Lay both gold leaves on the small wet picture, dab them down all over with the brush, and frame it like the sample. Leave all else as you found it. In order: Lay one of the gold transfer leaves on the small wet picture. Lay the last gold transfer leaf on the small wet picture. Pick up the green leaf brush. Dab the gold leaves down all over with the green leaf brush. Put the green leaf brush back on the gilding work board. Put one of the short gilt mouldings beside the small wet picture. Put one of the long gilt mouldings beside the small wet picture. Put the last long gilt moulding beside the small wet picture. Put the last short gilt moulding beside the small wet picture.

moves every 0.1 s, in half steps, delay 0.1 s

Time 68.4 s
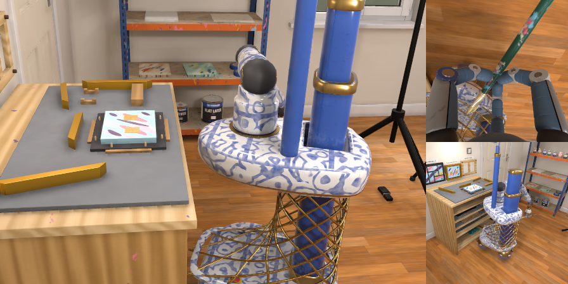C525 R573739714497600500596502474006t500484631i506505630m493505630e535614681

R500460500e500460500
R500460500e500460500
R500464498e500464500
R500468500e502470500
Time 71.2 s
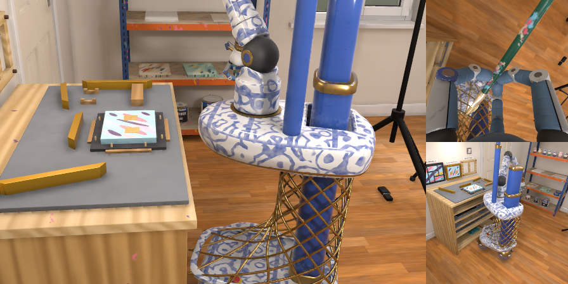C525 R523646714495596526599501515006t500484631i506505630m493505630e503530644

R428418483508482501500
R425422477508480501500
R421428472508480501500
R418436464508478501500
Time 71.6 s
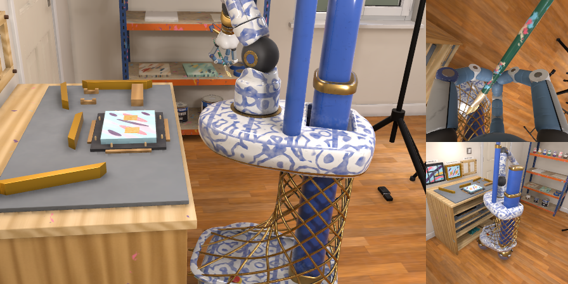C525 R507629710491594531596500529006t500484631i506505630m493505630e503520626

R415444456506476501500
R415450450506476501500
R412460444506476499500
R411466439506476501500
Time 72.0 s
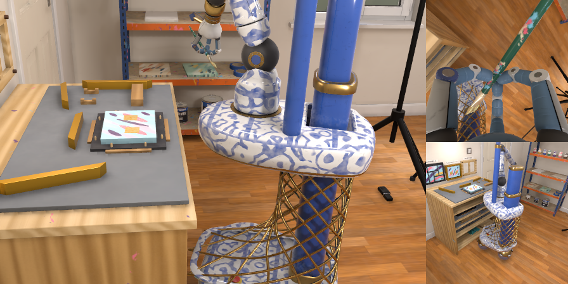C525 R488618699485593534589498546006t500484631i506505630m493505630e507514611

R411474435504476502500
R413480432504474502500
R413486430504474502500
R413486430504474502500
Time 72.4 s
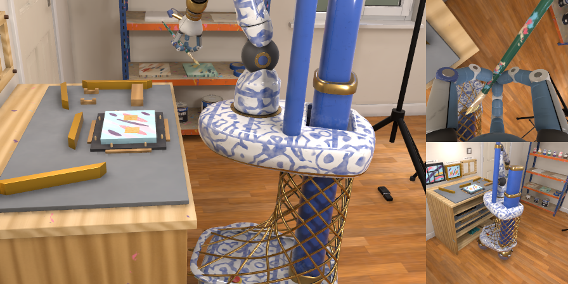C525 R470614684478591534579496561006t500484631i506505630m493505630e512511601

R414486428504474502500
R416486426504474502500
R420488422504474502500
R424490419506476501500
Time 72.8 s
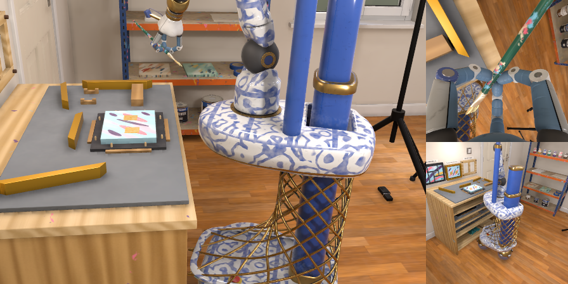C525 R452611668471590533566494575006t500484631i506505630m493505630e513510594

R427490415508476501500
R433492410508476501500
R438496404510476501500
R444498401512478501500
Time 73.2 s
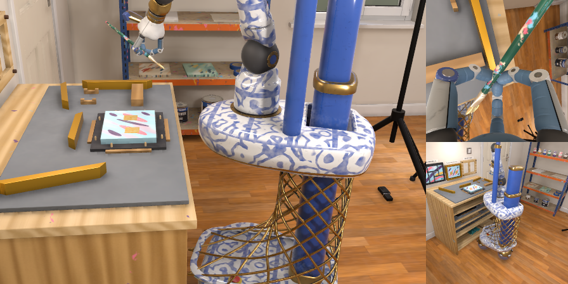C525 R437609648465587534552488585006t500484631i506505630m493505630e513511585

R450498399512478501500
R457500396512478501500
R467504393514480503500
R473506390516482502500
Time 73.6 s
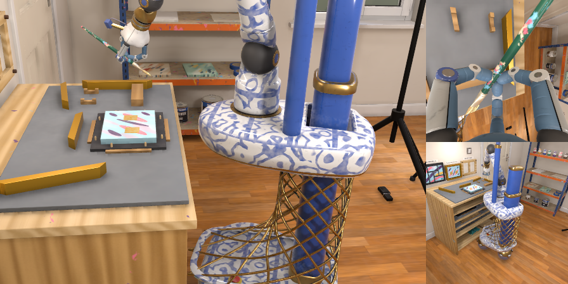C525 R428610626459583537538479590006t500484631i506505630m493505630e514515569

R479508388518484500500
R485510389518486500500
R489510387518486500500
R491510386518484500500
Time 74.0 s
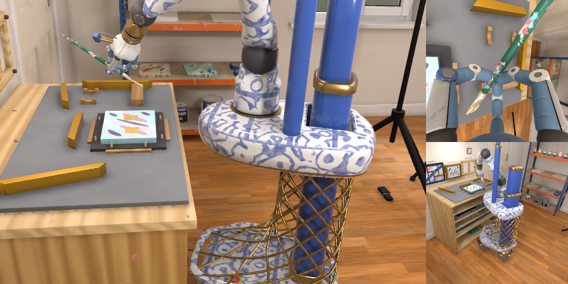C525 R424612602454578544528466590006t500484631i506505630m493505630e519525547

R491512388518484500500
R489514389516486500500
R490520402514490501500
R491524427510492501500
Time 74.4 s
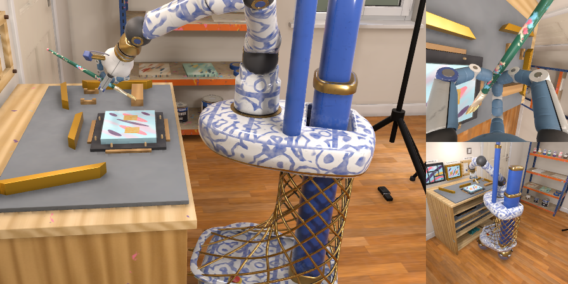C525 R423615579450571549520455587006t500484631i506505630m493505630e527539531

R493530450506494499500
R495530472
R497520488
hold
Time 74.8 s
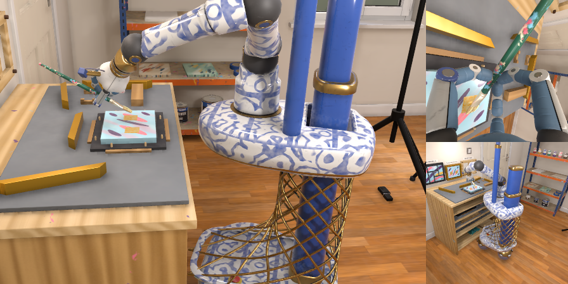C525 R421621572449570550518452586006t500484631i506505630m493505630e527545527

hold
hold
hold
R501512506504504500500
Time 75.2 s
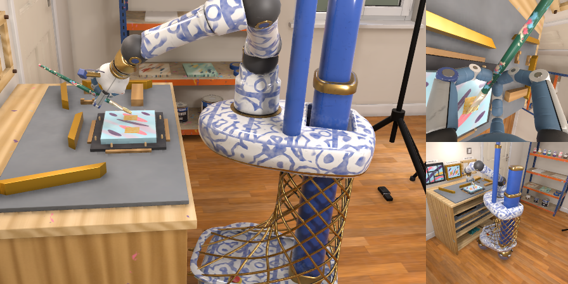C525 R421621572449570549518452586006t500484631i506505630m493505630e527545527

R497524510506506499500
R491530507504504500500
R488530503502502500500
R492520501
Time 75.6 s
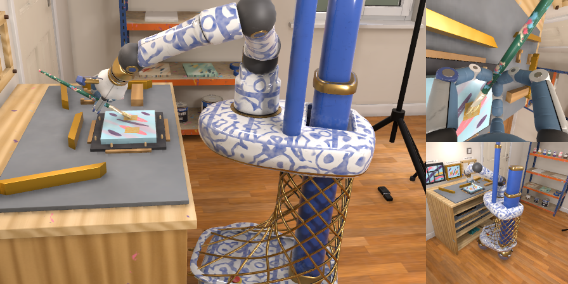C525 R420627573451569553520449584006t500484631i506505631m493505630e523551524

hold
hold
hold
hold
R504488502
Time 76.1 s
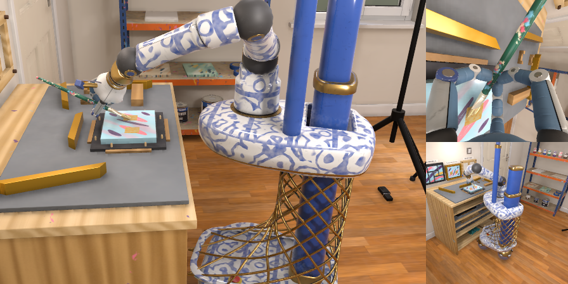C525 R420628573451569553520449584006t500484631i507504631m493505630e523551523

R510480501
R516484502
R518496502
R504516500
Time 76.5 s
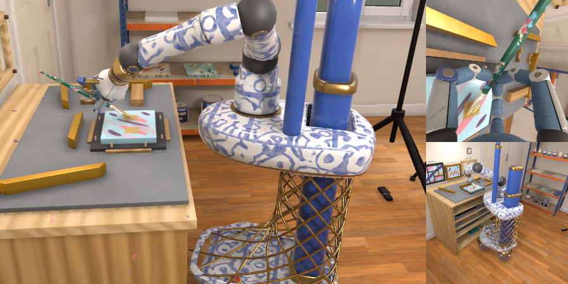C525 R422625574451569553520449584006t500484631i506505631m493505630e526549524

R488528497
R494508501
R512478503
R522476502
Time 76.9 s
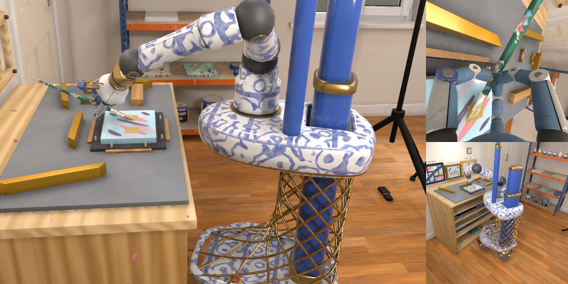C525 R422627574451569554520449584006t500484631i507504631m493505630e526550524

R518494502
R502516500
R490526499
R496506500
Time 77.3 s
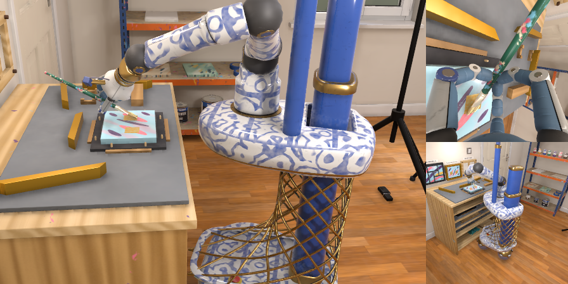C525 R424627574451569553520449584006t500484631i507504631m493505630e526551523

R511478505
R512476521
R500494536
R488518525
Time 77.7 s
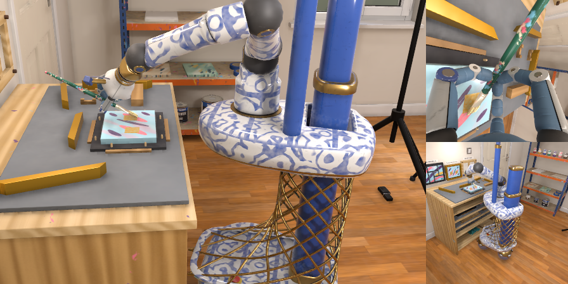C525 R425625576451569553520449584006t500484631i507504631m493505630e527547525

R484528506
R498504496
R510478501
R504478502
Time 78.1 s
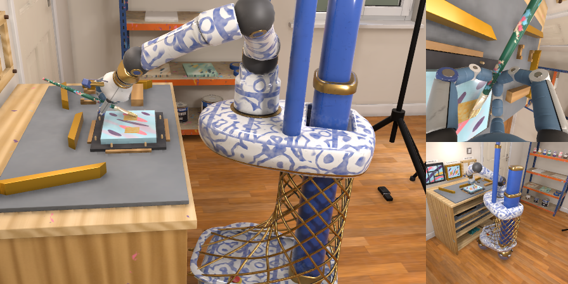C525 R424627578451569553520449584006t500484631i507504631m493505630e525548525

R486494499
R478516498
R484526500
R498504500
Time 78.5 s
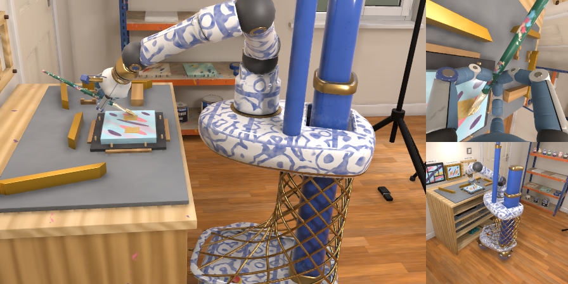C525 R421627578451569554520449584006t500484631i507504631m493505630e522549524

R510478501
R504478500
R488494499
R480516498
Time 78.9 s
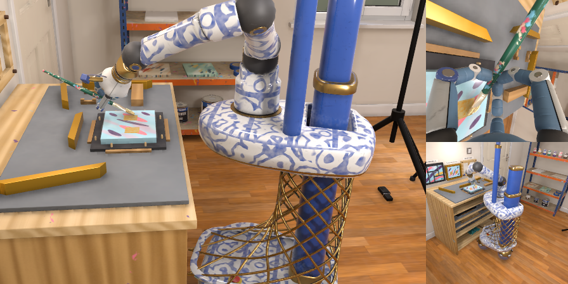C525 R421625578451569553520449584006t500484631i507504631m493505630e523548525

R484528500
R498506500
R510478501
R504476502
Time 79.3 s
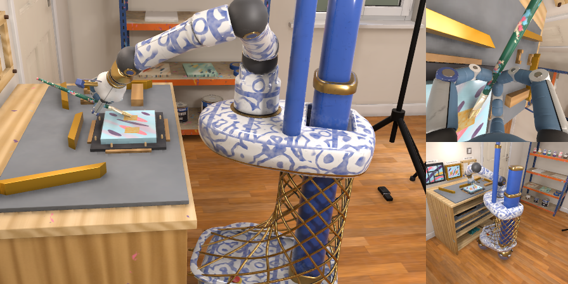C525 R419627578451569553520449584006t500484631i507504631m493505630e522549525

R486494499
R478516498
R484526498
R498504500
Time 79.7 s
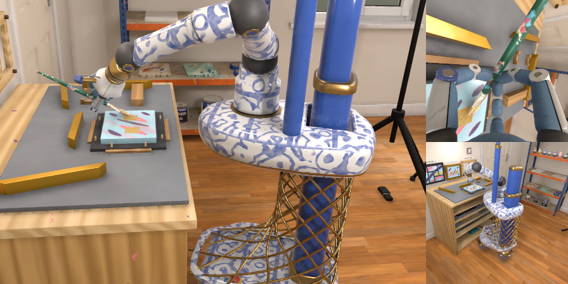C525 R417627578451569554520449584006t500484631i507504631m493505630e518551525

R510480501t500512491i497491495
R504478502e507482509
R488494499
R478516498
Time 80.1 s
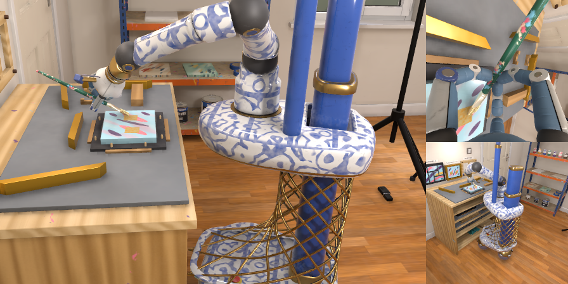C525 R417625578451569553520449584006t500484631i507504631m493505630e519548526

R484526498
R498504500
R512478499
R514478482
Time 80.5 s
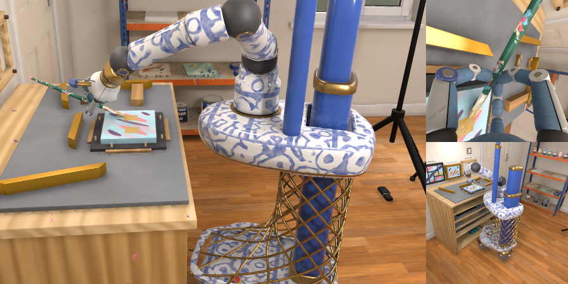C525 R415627578451569553520449584006t500484631i507504631m493505630e518549526

R507492465
R493516475
R487528493
R496506502
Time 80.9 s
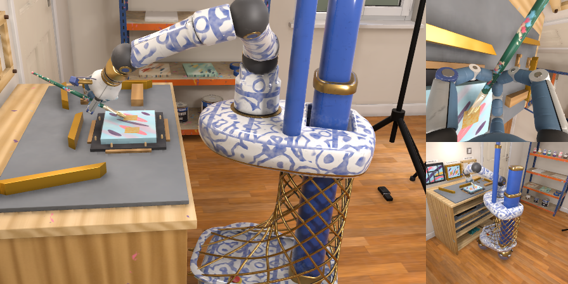C525 R416627573451569554520449584006t500484631i507504631m493505630e519552524

R512478503
R522476504
R518494502
R502516500
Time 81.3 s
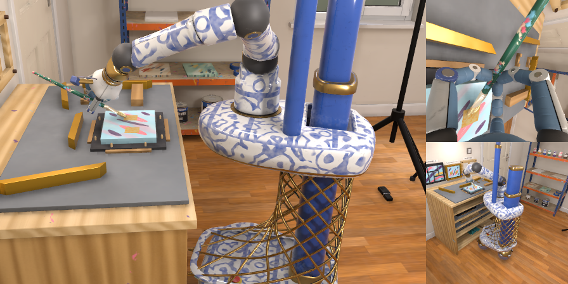C525 R418625573451569553520449584006t500484631i507504631m493505630e522550524

R490528497
R496506500
R512476497
R525468469
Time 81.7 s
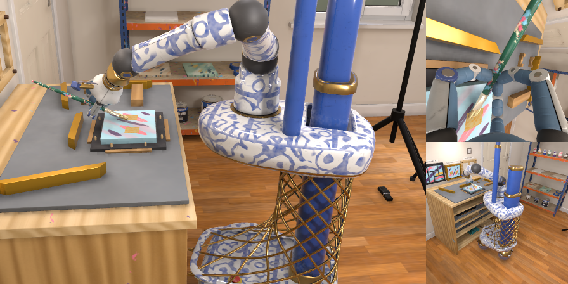C525 R418627573451569554520449584006t500484631i507504631m493505630e522550524

R528478437
R530492421
R529502427
R518504454
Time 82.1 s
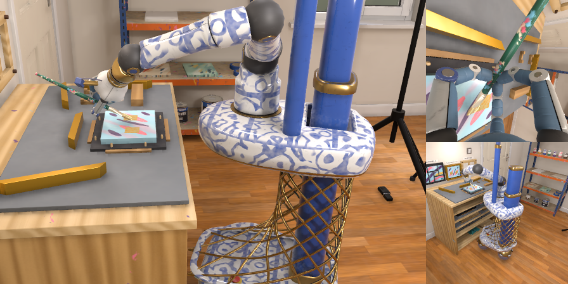C525 R424623560450568553520449584006t500484631i507504631m493505630e532553521

hold
hold
hold
R490522499498502500500
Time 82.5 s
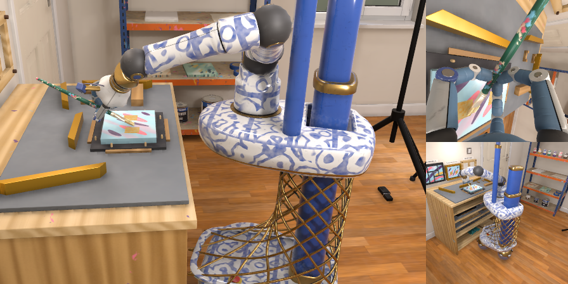C525 R426624556451568554520449584006t500484631i507504631m493505630e533554521

R482538500
R492514501500502498500
R512480501
R522478502498500500500
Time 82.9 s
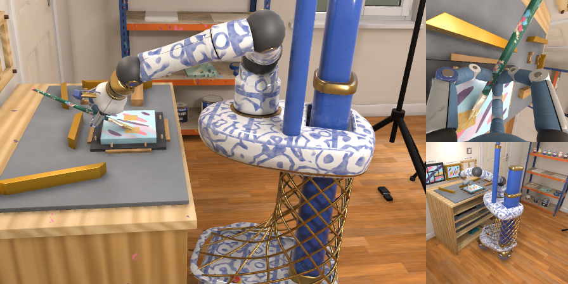C525 R424627556452569554521449584006t500484631i507504631m493505630e531555520

R518494502
R502516502
R488526499
R496506498
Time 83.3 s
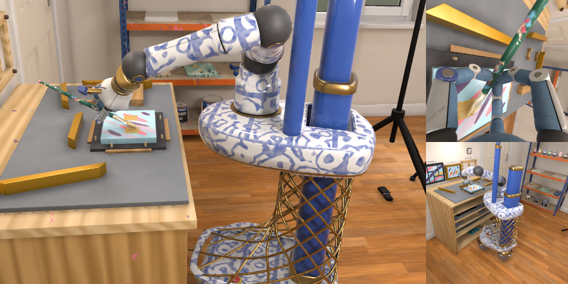C525 R426627557452569554521450584006t500484631i507504631m493505630e532556520

R512478503
R522476504
R518494502
R502516500
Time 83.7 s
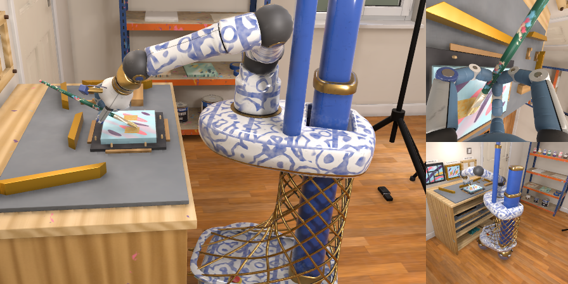C525 R429625557452570553521450584006t500484631i507504631m493505630e535554521

R490528499
R496506500
R512478497
R514476480
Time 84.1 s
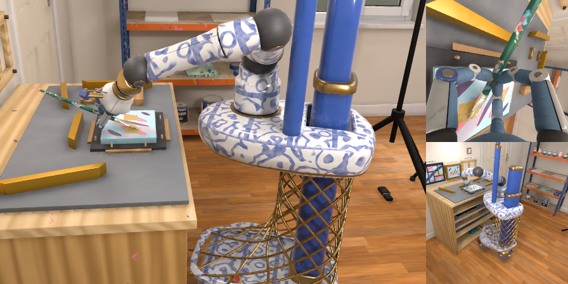C525 R428627557452569554521450584006t500484631i507504631m493505630e535554520

R505492467
R493516475
R487528491
R496506502
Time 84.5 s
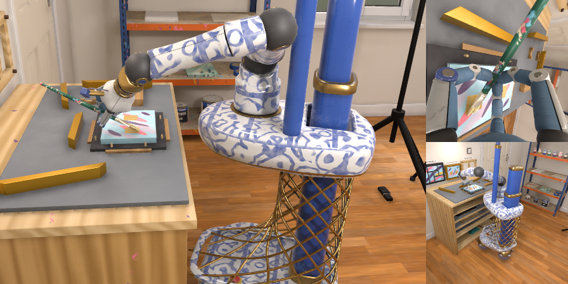C525 R429627552452569554521450584006t500484631i507504631m493505630e535557519

R508478503
R502476502
R488494499
R480516498
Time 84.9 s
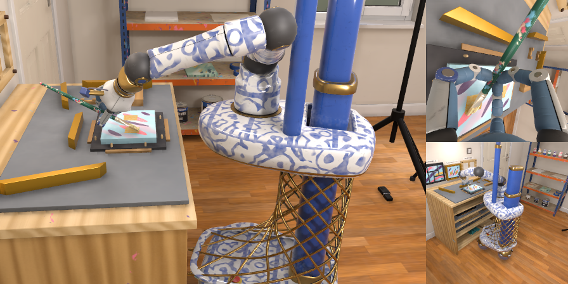C525 R429625552452569553521450584006t500484631i507504631m493505630e535556520

R484526498
R498506500
R510478501
R504476502
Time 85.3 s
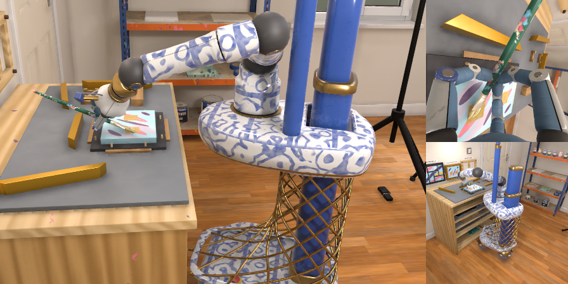C525 R427627552452569554521450584006t500484631i507504631m493505630e534556520

R488494499
R478516498
R482528498
R498506500
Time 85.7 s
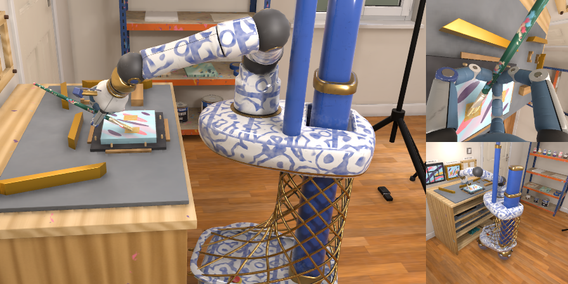C525 R424627552452569554521450584006t500484631i507504631m493505630e531558519

R510478501
R504476502
R488494501
R480516500
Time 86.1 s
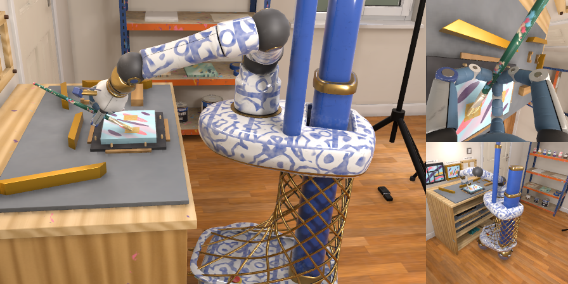C525 R424625552452570553521450584006t500484631i507504631m493505630e531556520

R484528498
R498506500
R510478501
R504476500
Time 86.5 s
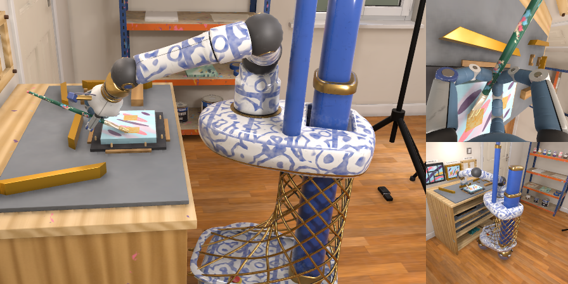C525 R422627551452569554521450584006t500484631i507504631m493505630e530557519

R488494499
R478516498
R482526500
R498504500
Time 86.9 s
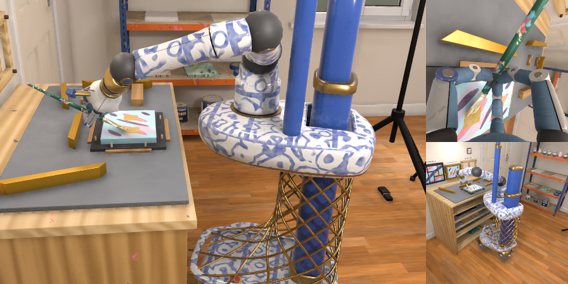C525 R420627551452569554521450584006t500484631i507504631m493505630e527559519

R513478505
R512478521
R499494534
R488516525
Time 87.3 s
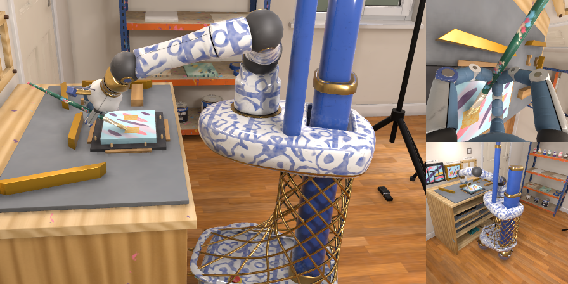C525 R421625554452570553521450584006t500484631i507504631m493505630e528556520

R486526505
R498506498
R512480499
R520478502
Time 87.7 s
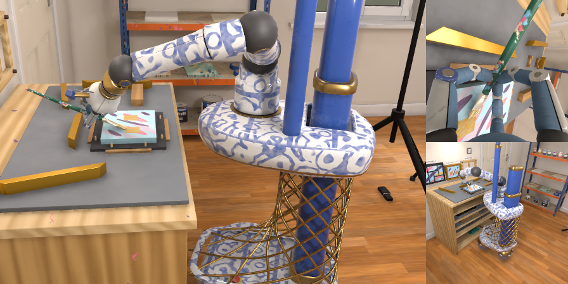C525 R420627556452570553521450584006t500484631i507504631m493505630e527556520

R518492502
R506510501
R492522499
R490518499
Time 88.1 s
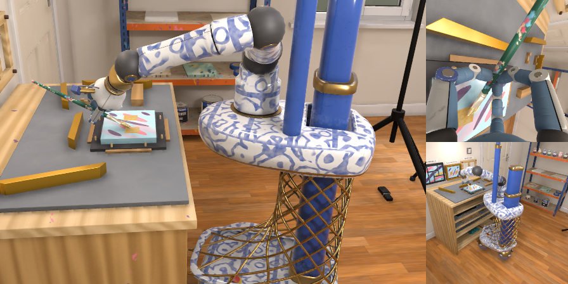C525 R422627556452569553521450584006t500484631i507504631m493505630e528557520

hold
hold
R508486501
R512470503
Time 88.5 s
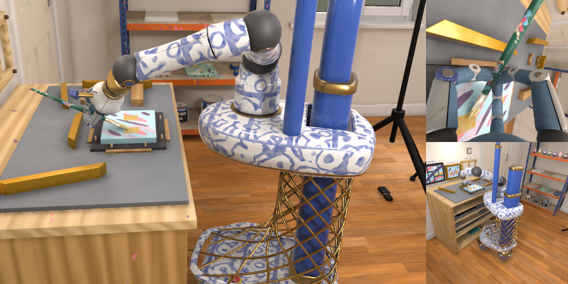C525 R422628556452570554521450584006t500484631i507504631m493505630e529556520

R504462504500492498500
R489466507497482494500
R466480518495458486500
R444494528494434479500
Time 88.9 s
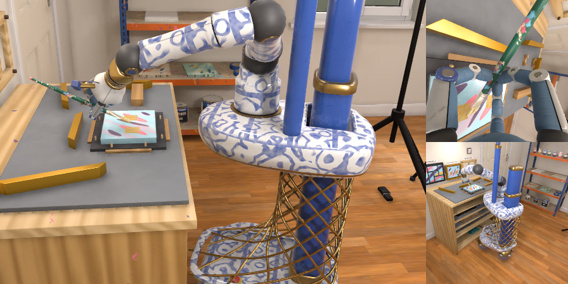C525 R421621557449572547510451586006t500484631i507504631m493505630e527544527

R435502531495424472500
R433502529497420472500
R432498525501422474500
R434498527504424476500
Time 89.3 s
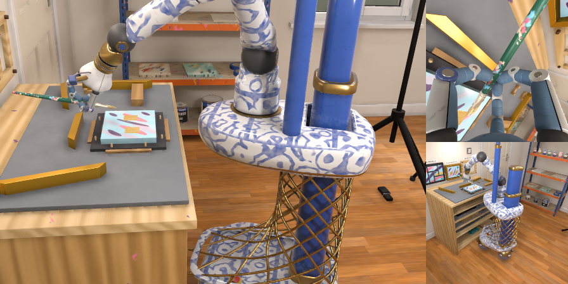C525 R407622561447584515454457578006t500484631i507504631m493505630e505524557

R434502525506424475500
R430506525508422475500e405520600
R428516525514420475500e405544572
R432524521516422478500e409560551
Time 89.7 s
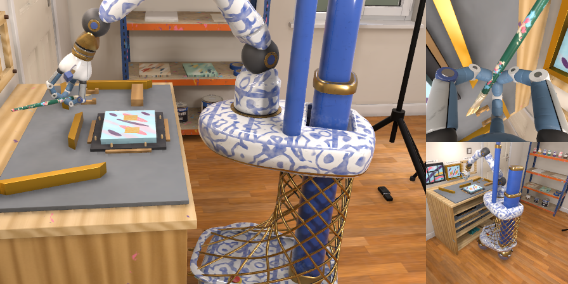C525 R393623565462592494413466536006t500484631i507504631m492505630e485527578

R447532517513440485500
R465540512509460491500
R480542506506476495500
R490544503504488500500
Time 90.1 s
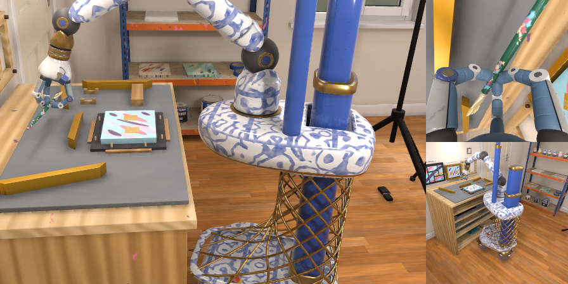C525 R383630568475596489403474496006t500484631i507504631m492505630e473538583

R498544502
R500544500500498500500
R500540500
R500534500
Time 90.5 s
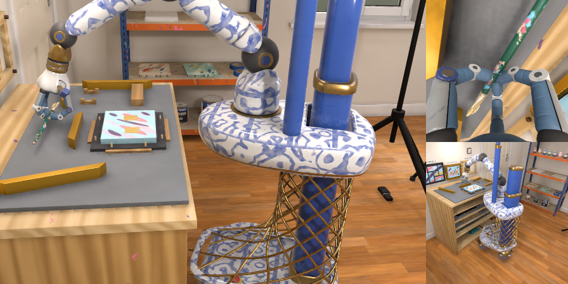C525 R382640569475596489404475492006t500484631i507504631m492505630e469542583

R502522500
hold
hold
Rt500510494i497493496m500494498
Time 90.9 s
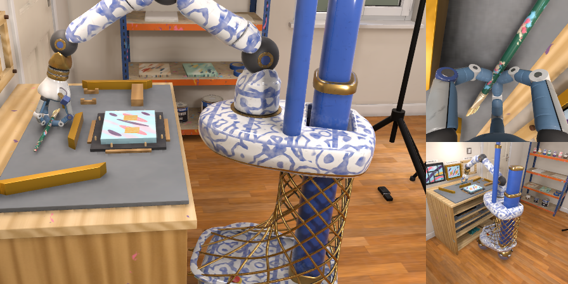C525 R382643569476596489404475492006t500484631i506504631m492505630e469543583

Rt500504497i499497498m500497499
R500502500t500499500i501500500m499500500
Rm499500500
Rt500498500i502500500m498500500
